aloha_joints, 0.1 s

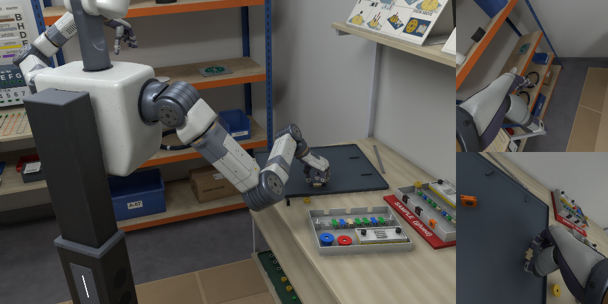R joints 11 37 -7 92 2 -90 76, 508 -498 18, 0 0 -100, 31 -95 0, 18, tips 15 25 123, 16 71 125, 6 44 73, -10 40 65, -21 39 58. L joints 96 57 -58 103 75 -98 40, 552 298 464, 0 0 -100, -100 0 0, 96, tips 15 12 123, 21 -106 124, 4 -106 125, -13 -107 122, -28 -104 102. Torso joints 766. Base. Camera -817 -796 814, 81 40 -44, 41 -91 -6
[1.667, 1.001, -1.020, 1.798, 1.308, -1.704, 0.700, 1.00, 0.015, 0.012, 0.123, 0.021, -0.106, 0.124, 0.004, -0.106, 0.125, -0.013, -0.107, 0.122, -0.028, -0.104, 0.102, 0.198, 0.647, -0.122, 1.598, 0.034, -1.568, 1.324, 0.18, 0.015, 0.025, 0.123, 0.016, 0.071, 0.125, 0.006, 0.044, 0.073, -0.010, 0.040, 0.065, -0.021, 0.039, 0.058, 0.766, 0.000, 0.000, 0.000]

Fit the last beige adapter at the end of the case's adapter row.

[1.667, 1.001, -1.020, 1.798, 1.308, -1.705, 0.700, 1.00, 0.015, 0.012, 0.123, 0.021, -0.106, 0.124, 0.004, -0.106, 0.125, -0.013, -0.107, 0.122, -0.028, -0.104, 0.102, 0.197, 0.647, -0.124, 1.596, 0.033, -1.567, 1.324, 0.00, 0.016, 0.038, 0.120, 0.017, 0.058, 0.122, 0.006, 0.044, 0.070, -0.010, 0.040, 0.062, -0.021, 0.039, 0.057, 0.766, 0.000, 0.000, 0.000]
